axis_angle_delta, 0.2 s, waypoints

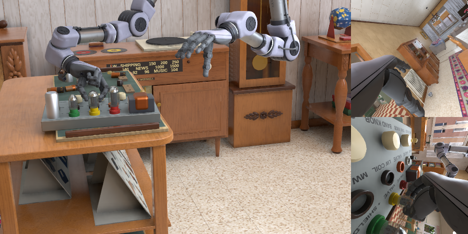R 565 -84 102, 40 68 -61, -87 49 -2, 27, tips 13 26 124, 22 67 125, 5 69 125, -12 42 56, -28 40 51. L 456 281 251, 60 4 -80, -80 5 -59, 96, tips 15 12 123, 26 -105 124, 5 -106 125, -16 -106 122, -40 -102 103. Base. Camera 1507 1338 573, -64 -70 -31, -73 68 -2

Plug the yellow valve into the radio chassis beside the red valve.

right position: -0.4 -0.2 -1.2; rotation: -0.82 0.54 -0.20 1.0; gripper: 1.2; thumb: 0.6 3.9 -1.7; index: -0.1 -1.8 -0.6; middle: 0.0 -2.0 -0.8; ring: 0.0 -0.1 0.0; little: 0.0 -0.1 0.0
left position: -0.1 0.0 0.0; rotation: 0.11 0.99 0.05 0.1; thumb: 0.0 0.0 0.0
base: 0.0 0.0 0.0
